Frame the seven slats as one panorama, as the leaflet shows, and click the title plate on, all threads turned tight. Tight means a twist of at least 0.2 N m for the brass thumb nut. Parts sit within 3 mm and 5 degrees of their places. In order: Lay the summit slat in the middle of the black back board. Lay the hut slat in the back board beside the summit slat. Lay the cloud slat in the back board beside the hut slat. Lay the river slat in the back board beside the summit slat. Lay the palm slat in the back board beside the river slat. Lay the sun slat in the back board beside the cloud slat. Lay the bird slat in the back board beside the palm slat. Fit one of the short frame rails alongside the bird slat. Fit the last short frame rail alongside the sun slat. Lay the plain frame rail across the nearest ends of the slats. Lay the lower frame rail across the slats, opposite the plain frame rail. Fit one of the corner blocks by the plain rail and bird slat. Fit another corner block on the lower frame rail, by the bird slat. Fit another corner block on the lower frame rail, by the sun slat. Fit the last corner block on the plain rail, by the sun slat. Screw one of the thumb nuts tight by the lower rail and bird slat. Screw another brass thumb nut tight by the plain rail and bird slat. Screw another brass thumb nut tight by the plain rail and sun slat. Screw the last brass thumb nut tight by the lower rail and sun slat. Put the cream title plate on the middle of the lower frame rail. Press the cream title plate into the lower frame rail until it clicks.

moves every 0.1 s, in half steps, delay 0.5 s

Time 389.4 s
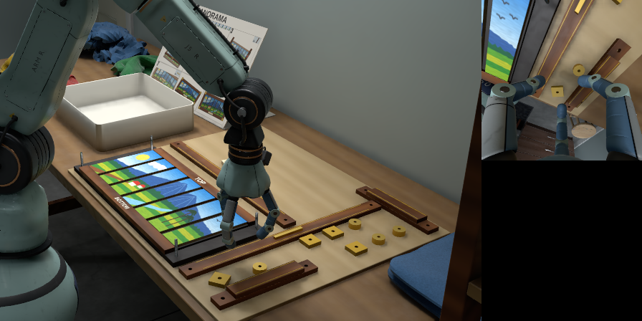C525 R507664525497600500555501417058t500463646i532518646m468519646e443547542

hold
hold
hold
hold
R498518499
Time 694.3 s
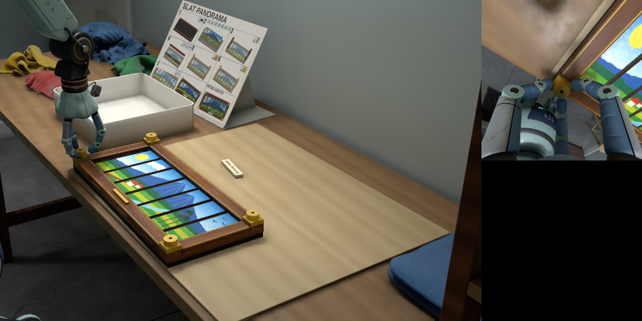C525 R411670630500600501573501431035t500474647i522513646m478513646e376541584

R501500498500382500500
R500500500500380500500
R500500500501380498500
R500500500501380498500
R500500500500380500500
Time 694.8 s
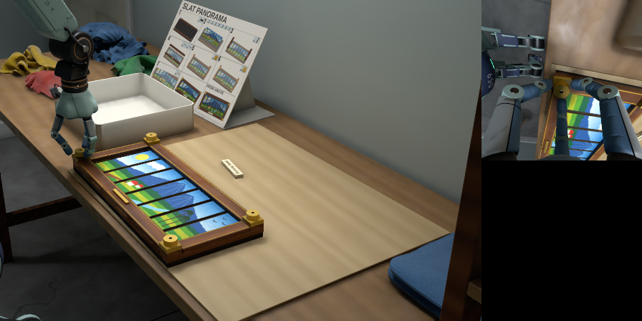C525 R411670630500600501593499536035t500474647i522513646m478513646e376541584

R500500500500380500500
R500500500500382500500
R500500500501382498500
R500500500501382498500
R500500500500380500500
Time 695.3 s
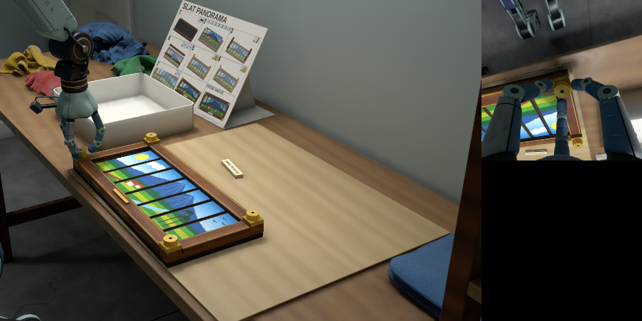C525 R411670630500600501508499600035t500474647i522513646m478513646e376541584

R500500500500380500500
R500500500501380498500
R500500500501382498500t500505500i497498500m504498500
R500500500500380500500
R500500500500402500500t500505500i496498500m504497500
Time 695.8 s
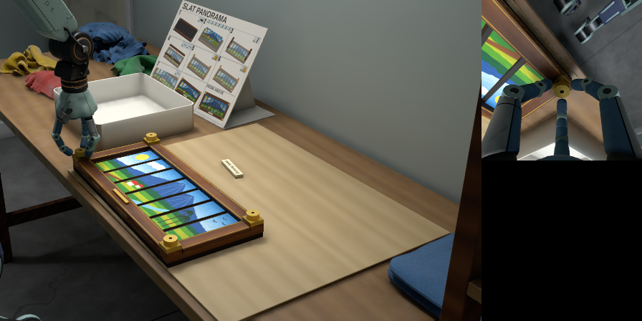C525 R411670630500600501414500551035t500474647i522513646m478513646e376541584

R500500500500450500500t500505500i496498500m504497500
Rt500505500i496498500m504497500
Rt500500499i496498500m502499500
Rt500501499i500499500
R500500500500522500500t500507497i494496497m508495496
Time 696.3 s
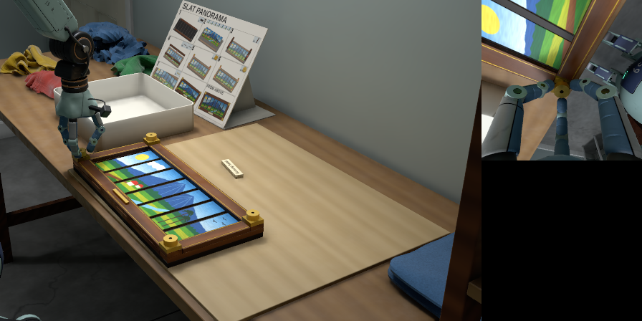C525 R411670630500600501416501446028t500479647i520512646m481511646e376541584

R500500500500568500500t500513495i487492493m515491492
R500500500500604500500t500518492i480489488m521488487
R501500498500618500500
R501500498500620500500t500516492m519487488
R500498500499620502500
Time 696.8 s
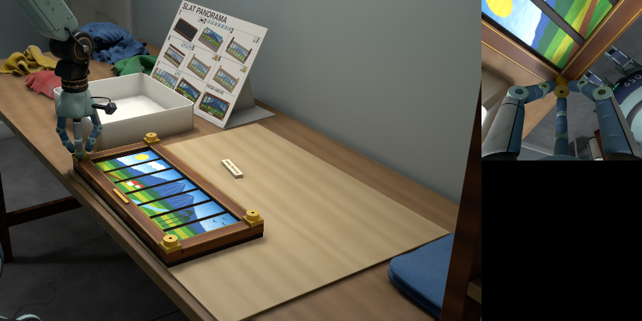C525 R411670630500600501422501437024t500480646i517510647m483510647e376541584

R500498500499618502500
R500500500500618500500
R500500500500620500500
R500498500499618502500
R500500500499618502500
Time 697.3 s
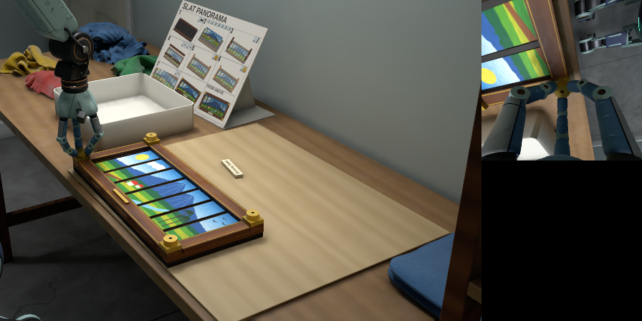C525 R411670630500600502405500531020t500483646i516509646m485510646e376541584

R500500500500618500500
R500498500500618500500i480491488m518486488
R500500500499618502500
R500500500499618502500
R501498498500618500500
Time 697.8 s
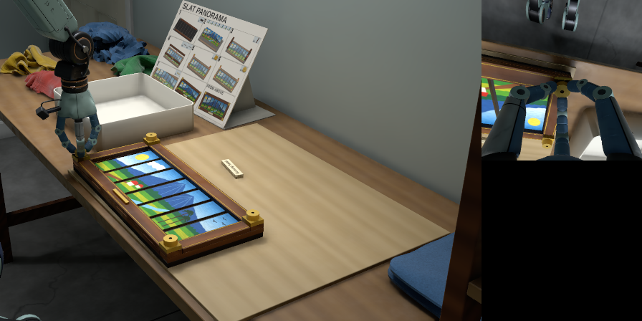C525 R411670630500600501485499599020t500483646i516509646m485510646e376541584

R501500498500618500500
R501500498500618500500
R501498498500618500500
R500500500500620500500
R501500498500620500500
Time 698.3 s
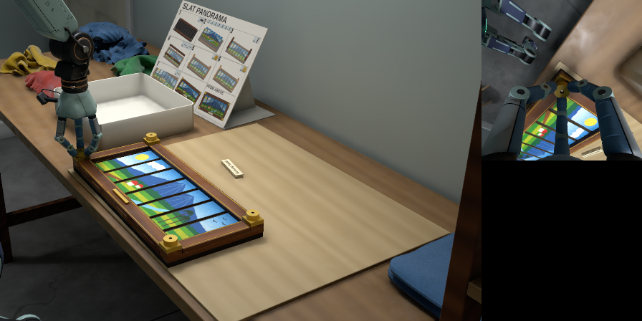C525 R411670630500600501582499558020t500482646i516510646m484509646e376541584

R501498498500618500500
R500500500500620500500
R500500500499618502500
R501498498499620502500
R501500498500618500500
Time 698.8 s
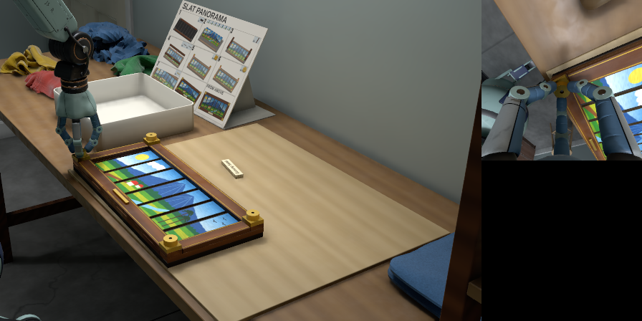C525 R411670630500600501588500453020t500482646i516509646m484509646e376541584

R498500499500598500500t500509496i489494495m511493494
R498498499500558500500t500501500i499499500m501499500
R500500500500500500500t500498500i502501500m498501500
R500500500500438500500t500496500i503502500m497502500
R500500500500396500500t500495500i505503500m496503500
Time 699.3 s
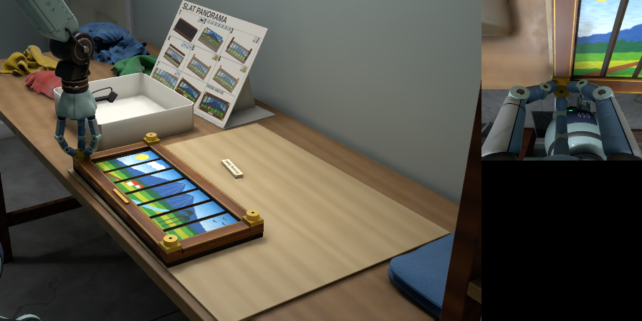C525 R411670630500600501496501400020t500482646i515509645m484508646e376541584

R500500500501382498500t500494500i506503500m496504500
R500500500501380498500t500497500i503502500m497502500
R500500500501378498500
R500500500500378500500
R500500500500380500500i500500501
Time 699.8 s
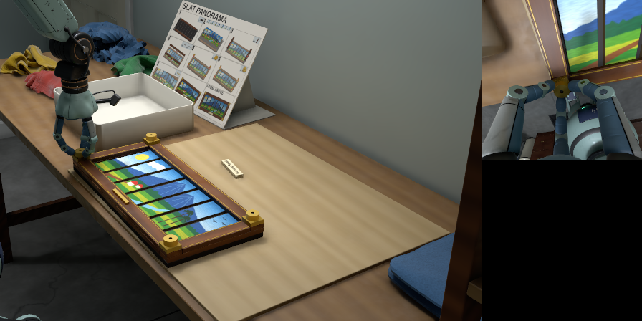C525 R411670630500600502491501400026t500478647i518511646m481510646e376541584

R500500500500382500500
R500500500501382498500
R500500500501380498500
R500500500500380500500
R500500500500380500500
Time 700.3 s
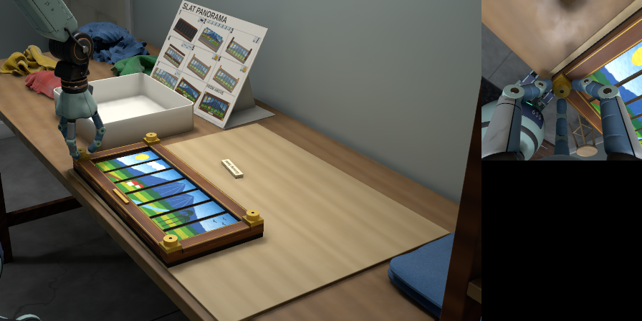C525 R411670630500600501586501450035t500474647i522513646m478512646e376541584

R500500500500380500500
R500500500500380500500
R500500500500380500500
R500500500501380498500
R500500500501380498500
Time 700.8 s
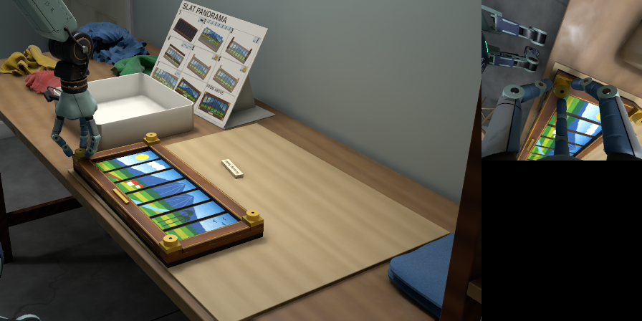C525 R411670630500600501583499555035t500474647i522513647m478512646e376541584

R500500500500380500500
R500500500500380500500
R500500500500382500500
R500500500501382498500
R500500500501380498500
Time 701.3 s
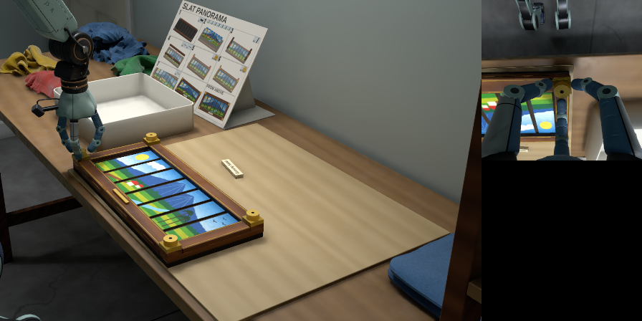C525 R411670630501600502486499599035t500474647i522513647m478512646e376541584

R500500500500378500500
R500500500500380500500t500505500i495497500m504498500
R500500500501380498500
R500500500501402498500t500505500i495497500m504498500
R500500500500450500500t500505500i495497500m504498500
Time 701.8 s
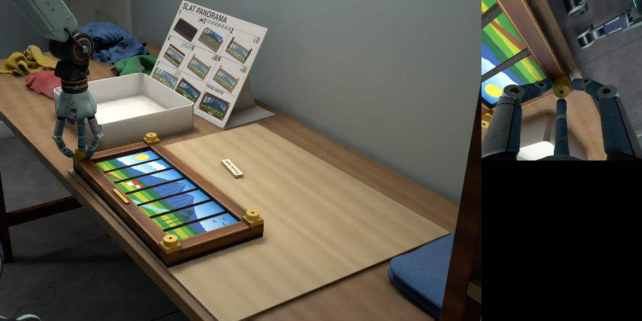C525 R411670630500600501405500531035t500474647i522513647m478512646e376541584

Rt500505500i495497500m504498500
Rt500500499i499499499m504498500
R500500500500500500500t500504498i495496497m504498498
Rt500510495i487492493m511494494
Rt500516493i481488489m517490490
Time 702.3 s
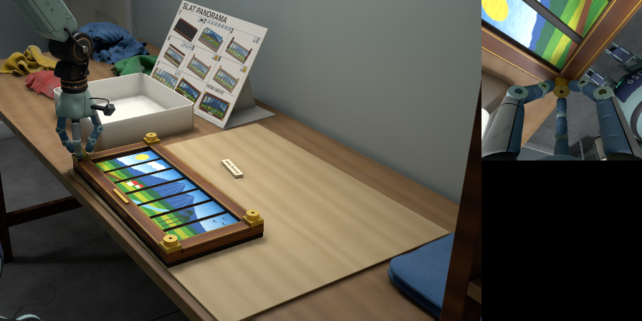C525 R411670630500600501422501437025t500479647i517511647m482510646e376541584

Rt500508497i490494495m509495496
Rt500499500i500499500m500500501
Rt500496500i503502500m498501500
Rt500494500i505503500m496502500
Rt500490500i509505500m491505500
Rt500487500i513507500m487507500
Rt500491500i510505500m490506500
Rt500495500
Ri502501500m498501500
